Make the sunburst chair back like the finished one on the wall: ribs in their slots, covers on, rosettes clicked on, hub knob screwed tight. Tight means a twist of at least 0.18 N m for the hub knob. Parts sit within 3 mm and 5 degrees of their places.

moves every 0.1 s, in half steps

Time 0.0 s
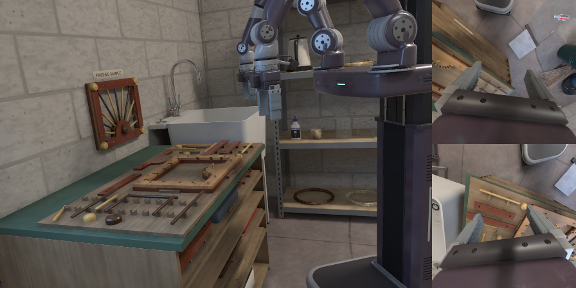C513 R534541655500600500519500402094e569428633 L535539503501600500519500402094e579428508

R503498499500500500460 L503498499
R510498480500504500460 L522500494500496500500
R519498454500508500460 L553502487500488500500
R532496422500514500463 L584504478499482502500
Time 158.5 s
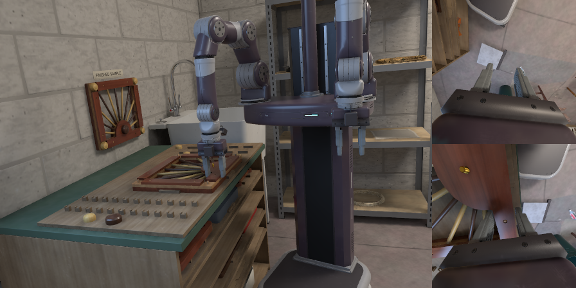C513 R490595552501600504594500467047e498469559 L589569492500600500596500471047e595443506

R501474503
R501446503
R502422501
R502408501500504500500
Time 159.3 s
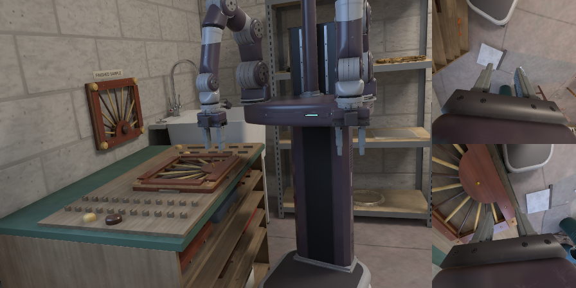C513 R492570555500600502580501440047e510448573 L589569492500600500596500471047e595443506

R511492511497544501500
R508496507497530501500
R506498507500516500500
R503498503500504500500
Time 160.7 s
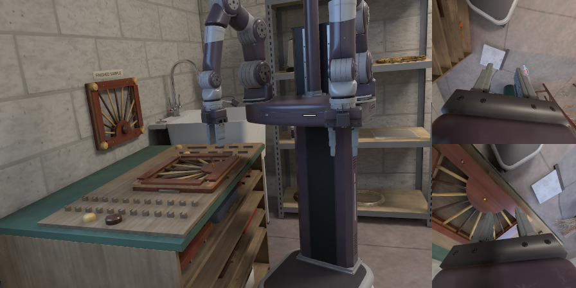C513 R494569563500600500556500417047e513447579 L583568491500600500593500463047e592443505

B498505457
B497506450
B497507444
B497508438
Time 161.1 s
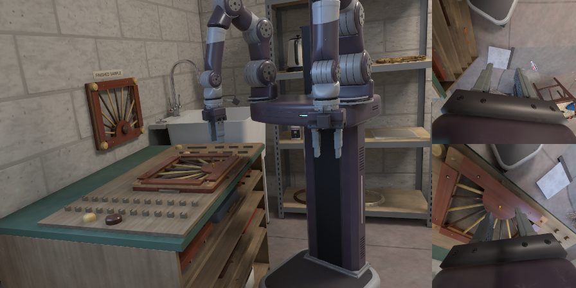C513 R495569577500600500542500409047e516447589 L571569491500600500586500449047e583443504

B496509434
B496509430
B496510427
B496510424
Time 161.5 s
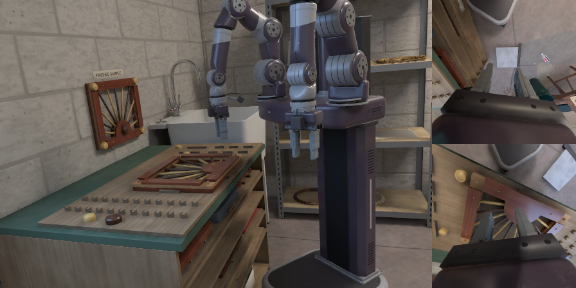C513 R500569595500600500521500402047e523447602 L556569495500600500572500431047e570443505

B496510420
B496510420
B495511418
B495511420
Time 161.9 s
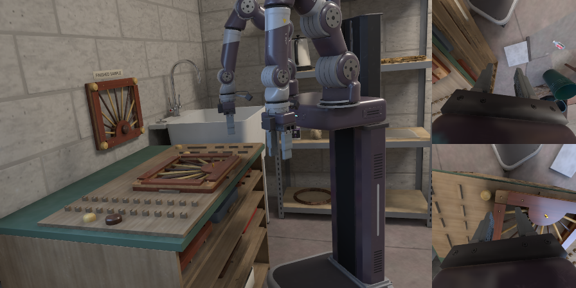C513 R510569614500600500496500400047e534447615 L539569503500600500553500415047e556443509

B496511419
B496510420
B496510424
B496510426
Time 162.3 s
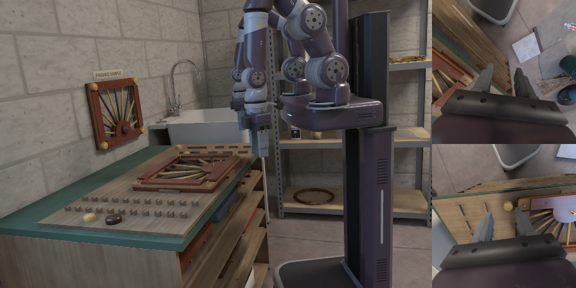C513 R525569629500600500472500404047e548447624 L526569514500600500531500405047e543443516

B496509430
B497508434
B497508438
B497507443
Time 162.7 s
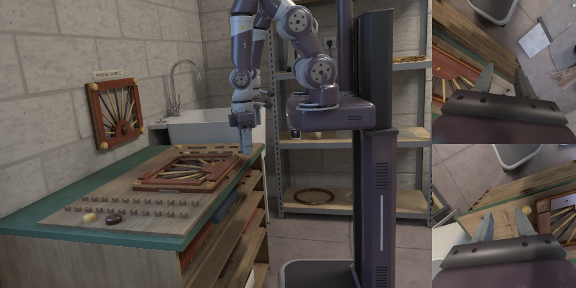C513 R539569639500600500454500411047e561447629 L517569526500600500511500401047e534443525

B497507449
B497506456
B498505462
B499504470
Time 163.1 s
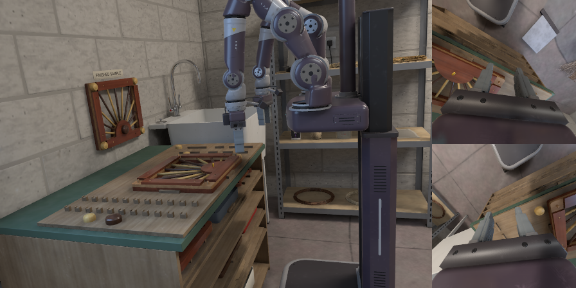C513 R549569643500600500442500418047e571447631 L513568534500600500498500400047e529443532

B499503478
B499502485
B499501492
B505500498
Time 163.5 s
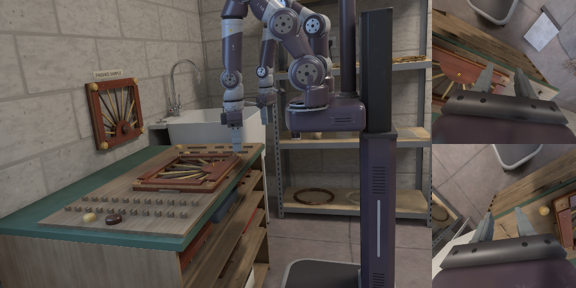C513 R552569644500600500439500421047e574447631 L511568537500600500494500400047e527443534

B518499500
B533500501
B545500501
B550500501
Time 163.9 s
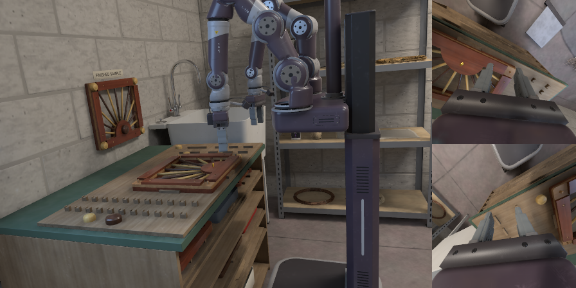C513 R537569650500600500439500420047e562447636 L497568542500600500494500400047e515443539

B548500501
B539500500
B525500500
hold
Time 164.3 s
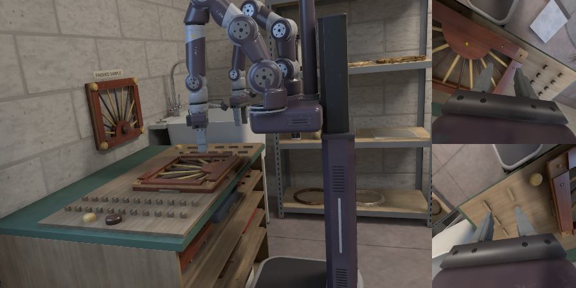C513 R522569655500600500439500420047e546447642 L482569548500600500495500400047e499443544

hold
hold
hold
hold
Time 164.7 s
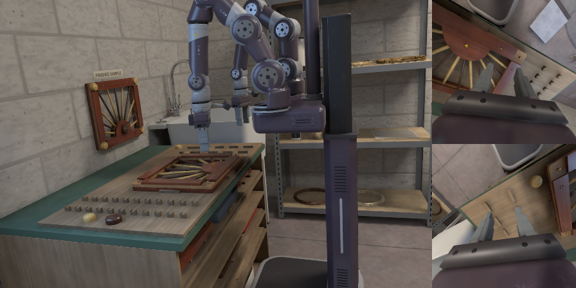C513 R524569655500600500439500420047e546447642 L484568547500600500494500400047e499443544

hold
hold
hold
hold
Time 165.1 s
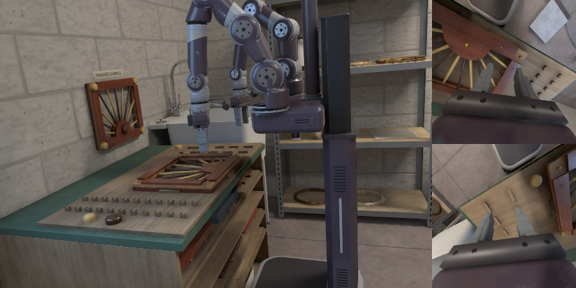C513 R524569655500600500439500420047e546447642 L483568547500600500494500400047e499443544

hold
R496506488500478500500 L489498468
R493512475500454500500 L479498435e497504454
R489516463500434500500 L471500413
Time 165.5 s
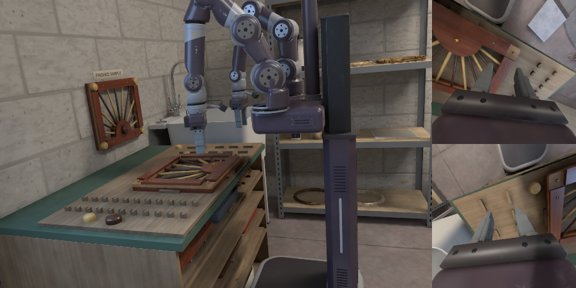C513 R522571651500600500460500408047e544448641 L480569538500600501495501400047e499444539

R486522455500418500500 L470500404
R483524452499410502500 L476500421
R483524452497408501500 L483500446
R484526455498410499500 L493498474
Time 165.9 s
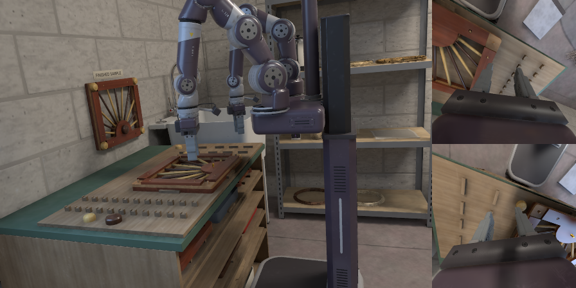C513 R518576641500600500528500404047e538452637 L475569523500600501495501400047e497445528

R484526455500410500500 L499498491
R485524453499410502500
R487526453497410501500
R487530458498420499500
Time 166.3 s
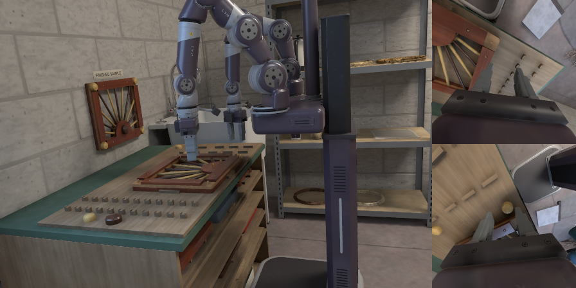C513 R515582631500600500582500443047e530456630 L475569523500600500495500400047e497445528

R486536464498430499500
R492538477499456502500
R499534491499482502500
R503520497
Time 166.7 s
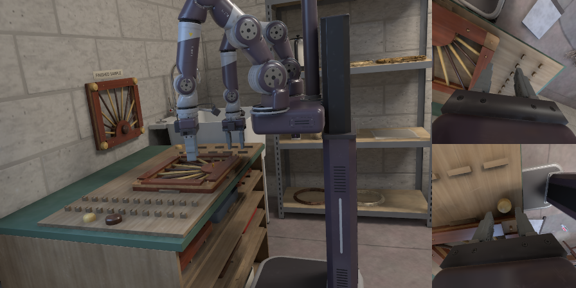C513 R513590626501600500595499468047e523464626 L475569523500600500495500400047e497445528

hold
R502500501
hold
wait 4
R503498503 L503496503
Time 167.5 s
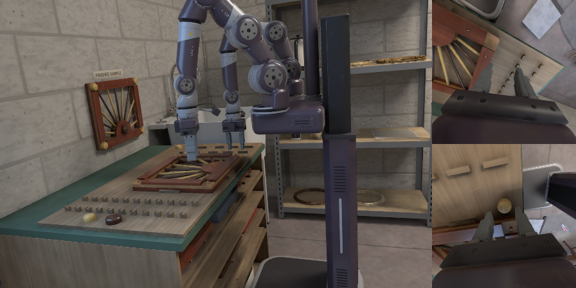C513 R513591626500600500595500468047e523465626 L475569523500600500495500400047e497445528

hold
hold
hold
R504520502499500502500e473518502 Le500502500
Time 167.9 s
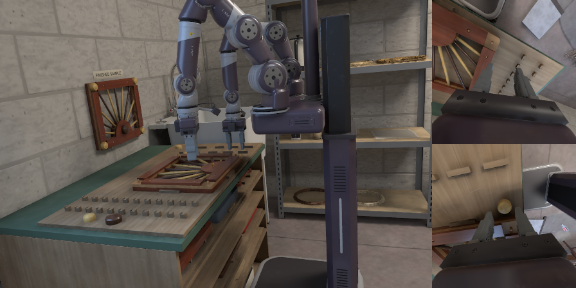C513 R513591627500600500595500468047e523465627 L475568523500600500495500400047e497445528

R507540503499502502500e457536504
R505544504e462542504
R501536503
R504522502
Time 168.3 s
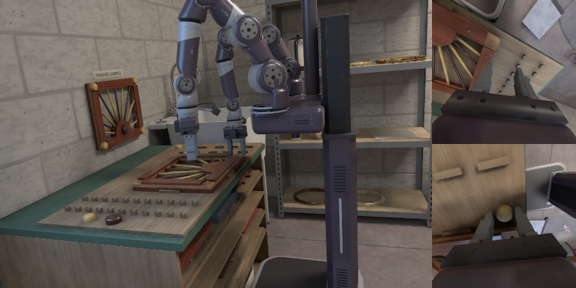C513 R513600627500600500594500467047e515473628 L475569523500600500495500400047e497445528

hold
hold
hold
R500498500499500502460
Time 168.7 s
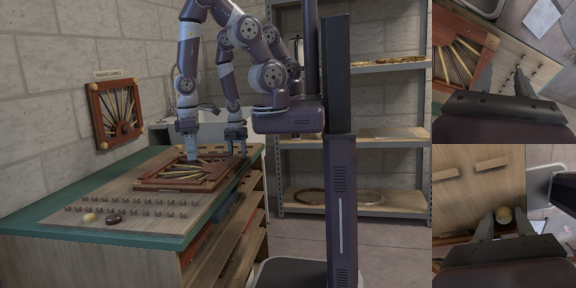C513 R514600627500600500594500467047e514474628 L475568523500600500495500400047e497445528

R500498500499500502460
R503498499500500500465
hold
R502496501
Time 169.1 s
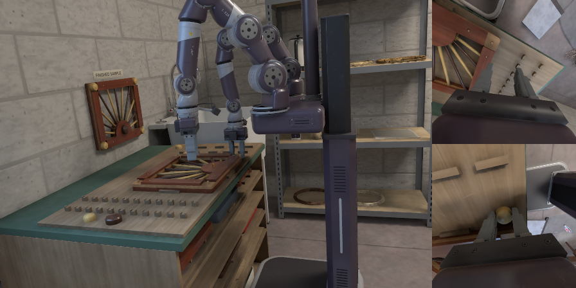C513 R514600627499600500594501467034e515474627 L475568523500600500495500400047e497445528

R502476501
R503450499
R502434490
R498430480
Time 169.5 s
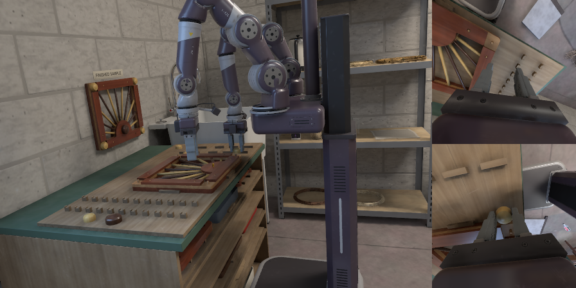C513 R513591626499600500594501467034e520464626 L475568523500600500495500400047e497445528

R494452461e541462467 Le500500500
R491480447e526490459
R493500449e503502460
R492506460499500497500e495508470
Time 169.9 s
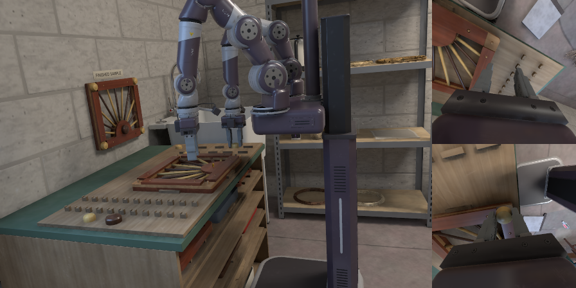C513 R512585616499600500594501467034e525460619 L475568523500600500495500400047e498445528

R496510477e494510483
R501512492500500500500e493510491
Re497504497
hold
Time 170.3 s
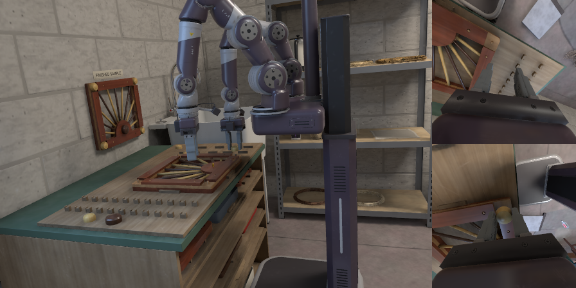C513 R511587613500600500594500467034e524462616 L475568523500600500495500400047e498445528

hold
hold
hold
R501512503499500502500
R503524503498500504500e497524503 Le498500499
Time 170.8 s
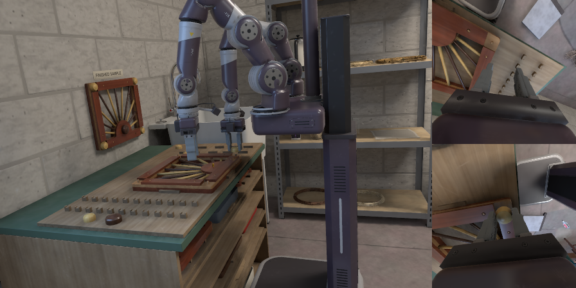C513 R511589613499600500594501467034e523463616 L475568523500600500495500400047e498445528

R504524502e503526503 Le496500498
R502520501e504520502 Le496500498
Re499510502
R502502501
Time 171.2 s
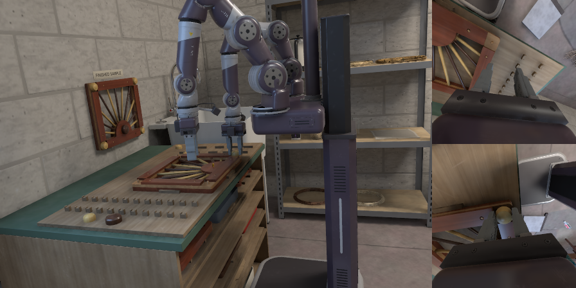C513 R511593613498600499594501467034e524467616 L475568523500600500495500400047e497445528

hold
hold
R504500502498500499510
R504500502498500499508e504500502 Le500500500
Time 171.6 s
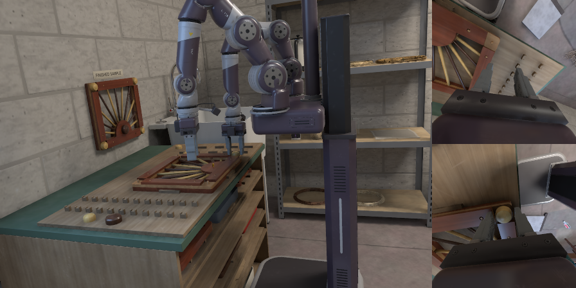C513 R511593614498600499594501467044e525467617 L475568523500600500495500400047e497445528

Re494500500
R500500500500500500500
R500496500
R500482500501500498500
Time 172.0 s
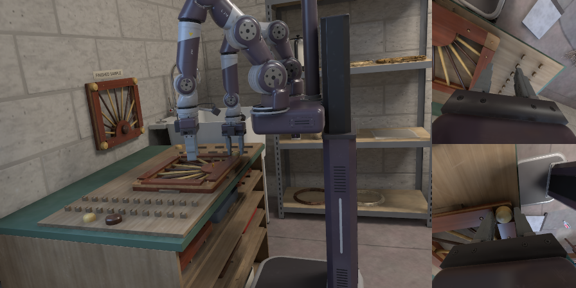C513 R511592614499600499594501467042e523467616 L475569523500600500495500400047e497445528

R500468500
R503478499501500498500
R502492501
hold
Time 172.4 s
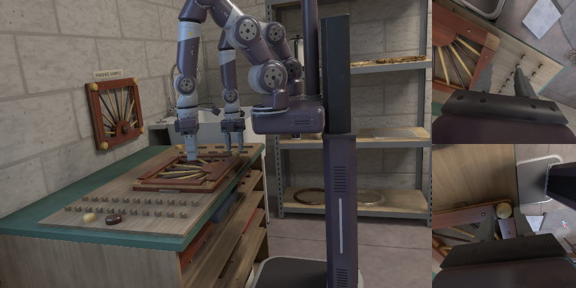C513 R511588613500600500594500467042e521462616 L475568523500600500495500400047e497445528

R502500501500500500471
hold
hold
hold
R502500501
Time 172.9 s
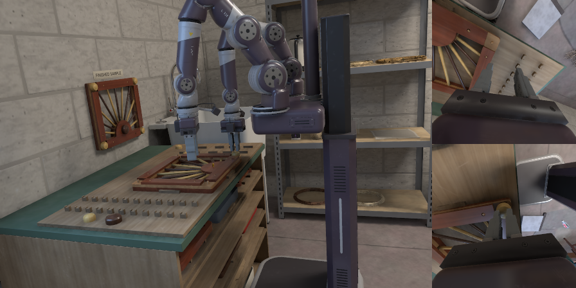C513 R511588613500600500594500467013e521462616 L475568523500600500495500400047e497445528

R502510501
R502520501
R502524501
R502528501
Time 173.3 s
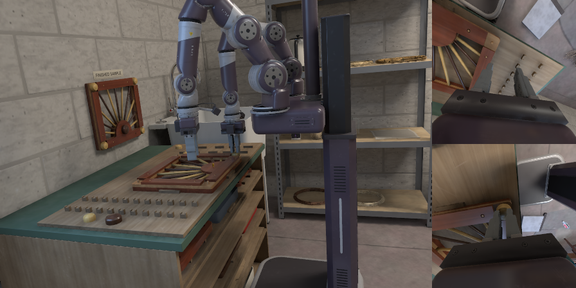C513 R511590613499600500594500467014e521464616 L475568523500600500495500400047e497445528

R504530502
R497500501500500500500
hold
R497502501
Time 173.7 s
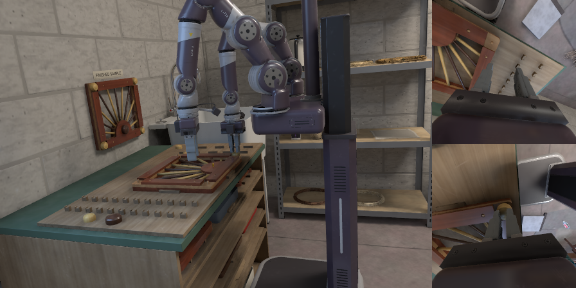C513 R511590613499600500594500467014e521464616 L475569523500600500495500400047e497445528

hold
hold
hold
R502498501
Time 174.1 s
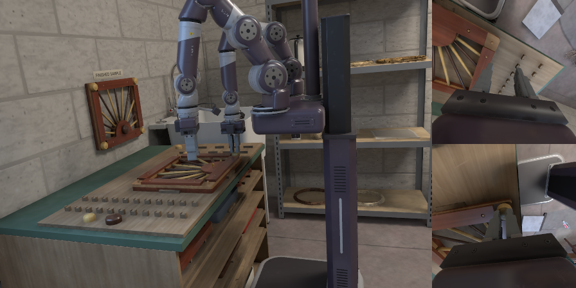C513 R511590613499600500594500467014e521464616 L475568523500600500495500400047e497445528

hold
R498488506500504500500
R490468515499510502500
R474462537497524501500
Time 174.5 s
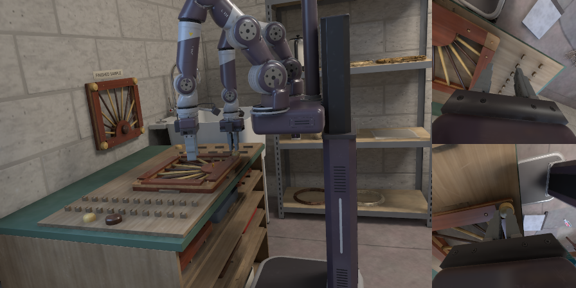C513 R510587615499600499593501464013e522461617 L475568523500600500495500400047e497445528

R448480569496546500500
R429496590495562502533
R423500598494566504500
R422500600496568505500
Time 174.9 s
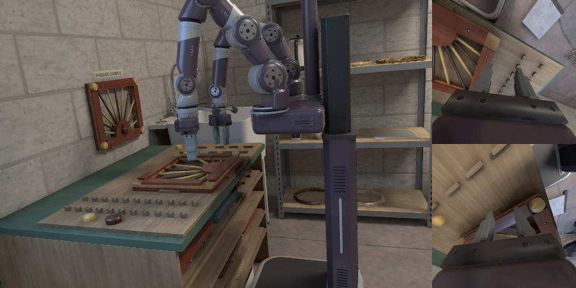C513 R495584632497600495570499429046e520461632 L475568523500600500494500400047e497445528

R422500602496568505500
R422500602498568506500
R422500602500568506500
R422500602500568506500
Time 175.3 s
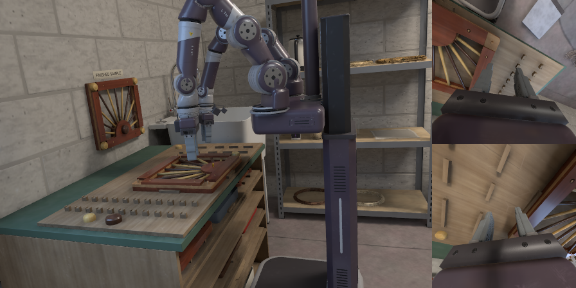C513 R477584654491599495526498403046e516467646 L475568523500600500495500400047e497445528

R421500604499570508500
R422500602501568509500
R422500602501568507500
R424500603503568508500
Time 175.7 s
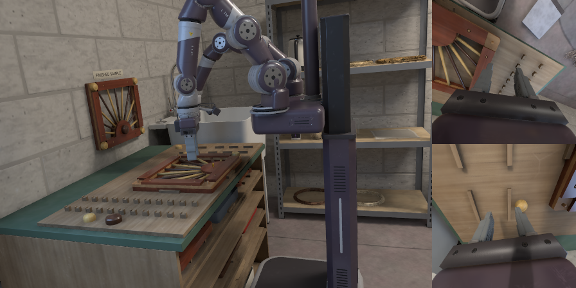C513 R460584677485599500474497403046e511477656 L475568523500600500495500400047e497445528

R423498605503568508500
R425502599503566508500
R433510589506560507500
R451520568507546505500
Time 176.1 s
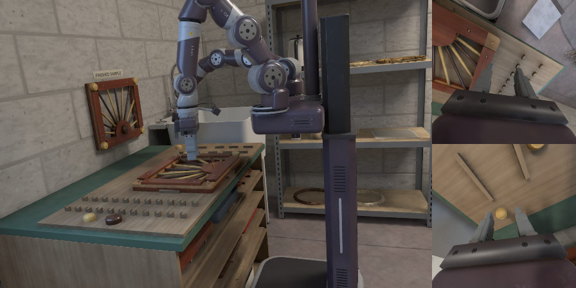C513 R443585698484598510432496427046e506495664 L475568523500600500495500400047e497445528

R475530535503524503500
R492530510503508503500
R499516502
hold
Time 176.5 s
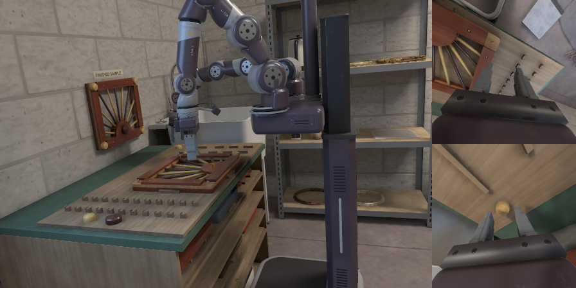C513 R440590703484598513424496435046e504505665 L475568523500600500495500400047e497445528

hold
hold
hold
R498518504
R496538509
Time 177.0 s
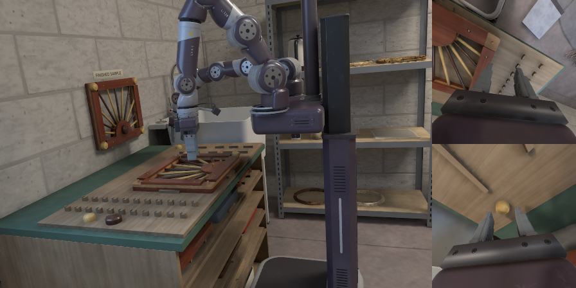C513 R439592703484598514424496435046e504508665 L475568523500600500495500400047e497445528

R496542509
R498536506
R498520504499500502500
R502504501499500502460
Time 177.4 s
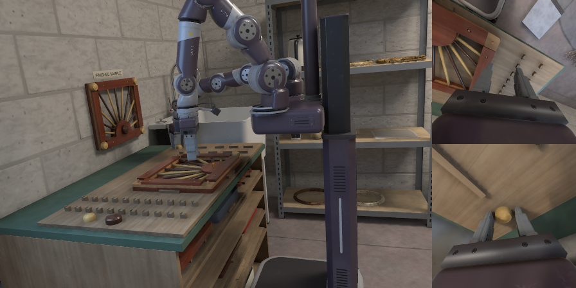C513 R438600705483598513424496435046e504519665 L475568523500600500495500400047e497445528

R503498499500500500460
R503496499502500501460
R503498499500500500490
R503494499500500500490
